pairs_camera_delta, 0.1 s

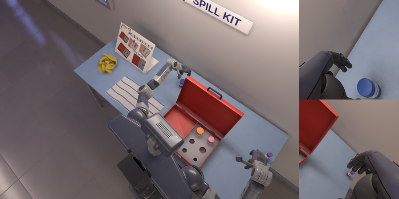R 547 336 1110, 4 46 89, 57 -74 36, 70, tips 15 4 124, 21 89 126, 4 89 125, -12 90 122, -28 92 108. L 285 -194 1697, 4 46 89, -95 28 -11, 68, tips 15 -5 124, 24 -88 125, 6 -88 125, -10 -40 66, -22 -39 60. Base. Camera 2393, -4 -46 -89

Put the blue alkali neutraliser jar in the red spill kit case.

R: position x=-1 y=+0 z=-1 thumb thumb_x=+0 thumb_y=+0 thumb_z=+0 index index_x=+0 index_y=+0 index_z=+0 middle middle_x=+0 middle_y=+0 middle_z=+0 ring ring_x=+0 ring_y=+0 ring_z=+0 little little_x=+0 little_y=+0 little_z=+0 | L: position x=-1 y=+1 z=+1 rotation rx=+0.2 ry=+0.1 rz=-0.1 grip=+1 thumb thumb_x=+0 thumb_y=+1 thumb_z=+0 index index_x=+0 index_y=-1 index_z=+0 middle middle_x=+0 middle_y=-1 middle_z=+0 ring ring_x=+0 ring_y=+0 ring_z=+0 little little_x=+0 little_y=+0 little_z=-1 | base forward=+0 left=+0 turn_left=+0.0
